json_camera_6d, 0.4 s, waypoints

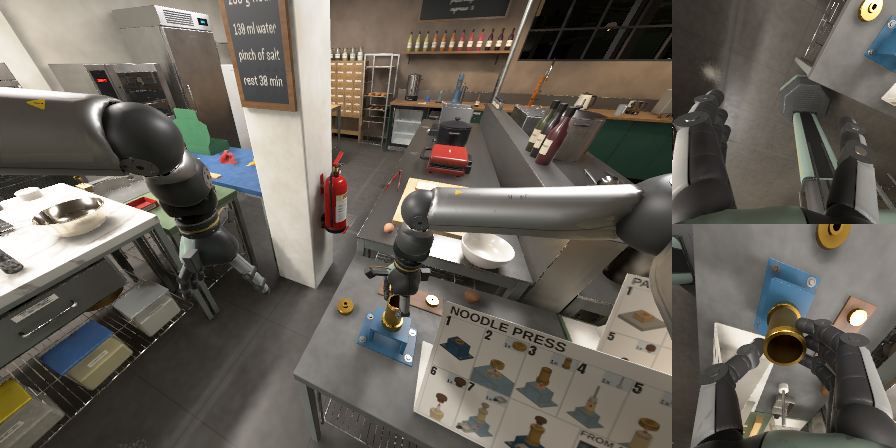R 165 215 608, 1 80 60, 1 -60 80, 42, tips 0 -29 145, 23 22 145, 0 30 147, -23 21 145. L -221 125 456, 0 81 59, 100 5 -7, 126, tips 0 76 145, 23 -74 147, 0 -74 147, -23 -74 147. Base. Camera 715, 0 -81 -59
{"right": {"position": [0.165, 0.215, 0.608], "rotation": [-1.000, 0.000, 0.013, 0.011, -0.597, 0.802], "gripper": 0.042, "thumb": [0.000, -0.029, 0.145], "index": [0.023, 0.022, 0.145], "middle": [0.000, 0.030, 0.147], "ring": [-0.023, 0.021, 0.145]}, "left": {"position": [-0.221, 0.125, 0.456], "rotation": [0.084, -0.587, 0.805, 0.997, 0.049, -0.068], "gripper": 0.126, "thumb": [0.000, 0.076, 0.145], "index": [0.023, -0.074, 0.147], "middle": [0.000, -0.074, 0.147], "ring": [-0.023, -0.074, 0.147]}, "base": [0.000, 0.000, 0.000]}

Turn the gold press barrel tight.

{"right": {"position": [0.166, 0.212, 0.609], "rotation": [-0.998, 0.039, -0.039, -0.055, -0.593, 0.803], "gripper": 0.043, "thumb": [0.000, -0.031, 0.145], "index": [0.023, 0.023, 0.145], "middle": [0.000, 0.031, 0.147], "ring": [-0.023, 0.021, 0.145]}, "left": {"position": [-0.220, 0.125, 0.456], "rotation": [0.084, -0.588, 0.805, 0.997, 0.049, -0.067], "gripper": 0.126, "thumb": [0.000, 0.076, 0.145], "index": [0.023, -0.074, 0.147], "middle": [0.000, -0.074, 0.147], "ring": [-0.023, -0.074, 0.147]}, "base": [0.000, 0.000, 0.000]}
